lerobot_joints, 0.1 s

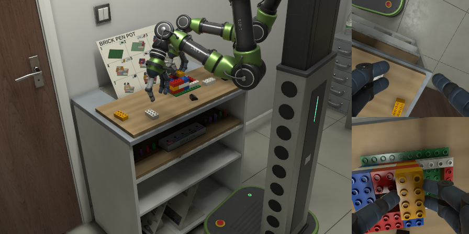R joints -19 14 81 31 -78 116, 537 -18 103, 0 -8 -100, -17 -98 8, 25, tips 0 -20 143, 12 21 146, -12 22 146. L joints 15 -18 132 -41 -105 -109, 309 353 205, 0 0 -100, -17 99 0, 53, tips 0 36 145, 12 -34 146, -12 -34 146. Torso joints 772. Base. Camera -683 1331 930, 58 -63 -51, -75 -66 -3
{"right_j1.pos": -18.8, "right_j2.pos": 13.8, "right_j3.pos": 81.2, "right_j4.pos": 31.0, "right_j5.pos": -77.6, "right_j6.pos": 116.2, "right_grip.pos": 19, "right_thumb_x.pos": 0.0, "right_thumb_y.pos": -20.2, "right_thumb_z.pos": 143.1, "right_index_x.pos": 11.5, "right_index_y.pos": 21.5, "right_index_z.pos": 146.1, "right_middle_x.pos": -11.5, "right_middle_y.pos": 21.5, "right_middle_z.pos": 146.0, "left_j1.pos": 14.5, "left_j2.pos": -18.0, "left_j3.pos": 131.6, "left_j4.pos": -41.4, "left_j5.pos": -104.7, "left_j6.pos": -109.1, "left_grip.pos": 42, "left_thumb_x.pos": 0.0, "left_thumb_y.pos": 36.0, "left_thumb_z.pos": 145.3, "left_index_x.pos": 11.5, "left_index_y.pos": -33.9, "left_index_z.pos": 146.2, "left_middle_x.pos": -11.5, "left_middle_y.pos": -34.2, "left_middle_z.pos": 146.4, "t1.pos": 772.1, "forward.pos": 0.0, "left.pos": 0.0, "turn_left.pos": 0.0}

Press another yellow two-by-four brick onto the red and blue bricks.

{"right_j1.pos": -18.7, "right_j2.pos": 13.6, "right_j3.pos": 79.2, "right_j4.pos": 31.1, "right_j5.pos": -76.3, "right_j6.pos": 115.4, "right_grip.pos": 8, "right_thumb_x.pos": 0.0, "right_thumb_y.pos": 8.4, "right_thumb_z.pos": 128.5, "right_index_x.pos": 11.5, "right_index_y.pos": -4.9, "right_index_z.pos": 135.3, "right_middle_x.pos": -11.5, "right_middle_y.pos": -4.6, "right_middle_z.pos": 135.6, "left_j1.pos": 14.4, "left_j2.pos": -17.8, "left_j3.pos": 131.5, "left_j4.pos": -41.5, "left_j5.pos": -104.9, "left_j6.pos": -109.3, "left_grip.pos": 42, "left_thumb_x.pos": 0.0, "left_thumb_y.pos": 36.2, "left_thumb_z.pos": 145.3, "left_index_x.pos": 11.5, "left_index_y.pos": -33.8, "left_index_z.pos": 146.1, "left_middle_x.pos": -11.5, "left_middle_y.pos": -34.4, "left_middle_z.pos": 146.3, "t1.pos": 771.1, "forward.pos": 0.0, "left.pos": 0.0, "turn_left.pos": 0.0}
